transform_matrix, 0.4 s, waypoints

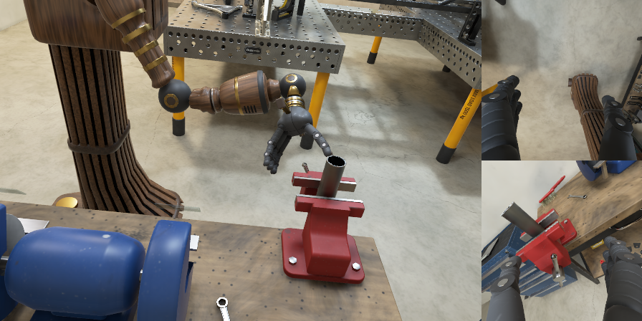R 606 -516 1016, 6 -91 -41, -85 17 -50, 126, tips 0 -76 145, 23 74 146, 0 74 146, -23 74 146. L 435 370 1201, 0 0 -100, 0 -100 0, 126, tips 0 76 145, 23 -74 147, 0 -74 147, -23 -74 147. Camera 450 -1236 1502, 2 81 -58, 99 4 9
right matrix: -0.528 -0.847 0.058 0.606 -0.373 0.170 -0.912 -0.516 0.763 -0.503 -0.406 1.016; gripper: 0.126; thumb: 0.000 -0.076 0.145; index: 0.023 0.074 0.146; middle: 0.000 0.074 0.146; ring: -0.023 0.074 0.146
left matrix: 1.000 -0.001 -0.001 0.435 -0.001 -1.000 0.000 0.370 -0.001 0.000 -1.000 1.201; gripper: 0.126; thumb: 0.000 0.076 0.145; index: 0.023 -0.074 0.147; middle: 0.000 -0.074 0.147; ring: -0.023 -0.074 0.147

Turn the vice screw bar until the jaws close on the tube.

right matrix: -0.683 -0.730 0.005 0.604 -0.360 0.331 -0.872 -0.485 0.635 -0.598 -0.489 0.972; thumb: 0.000 -0.075 0.144
left matrix: 1.000 -0.001 0.000 0.435 -0.001 -1.000 0.000 0.370 0.000 0.000 -1.000 1.201
